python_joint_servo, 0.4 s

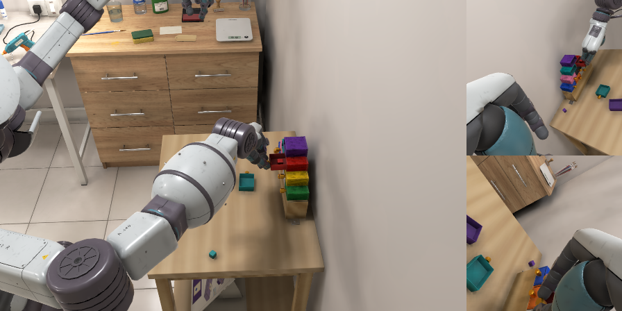R joints 145 31 -101 92 102 -39 -35, 867 63 962, 48 4 -88, 5 100 8, 1, tips 22 43 153, 24 72 155, 9 56 80. L joints 152 70 -71 87 107 -95 -10, 684 471 1209, 0 0 -100, -81 59 0, 12, tips 21 -36 153, 23 -81 155, 9 -54 93. Torso joints 238. Base. Camera 744 -831 1834, 3 72 -69, 100 -5 -1
right.servo_j([2.537, 0.536, -1.756, 1.604, 1.772, -0.680, -0.604])
right.gripper.move(0.001)
right.move_thumb(0.022, 0.043, 0.153)
right.move_index(0.024, 0.072, 0.155)
right.move_middle(0.009, 0.056, 0.080)
left.servo_j([2.656, 1.215, -1.246, 1.525, 1.859, -1.655, -0.181])
left.gripper.move(0.012)
left.move_thumb(0.021, -0.036, 0.153)
left.move_index(0.023, -0.081, 0.155)
left.move_middle(0.009, -0.054, 0.093)
torso.move(0.238)
base.move(0.000, 0.000, 0.000)

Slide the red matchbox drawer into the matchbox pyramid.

right.servo_j([2.528, 0.495, -1.753, 1.503, 1.822, -0.696, -0.683])
right.gripper.move(0.000)
right.move_thumb(0.023, 0.049, 0.152)
right.move_index(0.025, 0.066, 0.153)
right.move_middle(0.009, 0.056, 0.079)
left.servo_j([2.661, 1.215, -1.244, 1.522, 1.860, -1.659, -0.181])
left.move_middle(0.008, -0.054, 0.092)
torso.move(0.236)
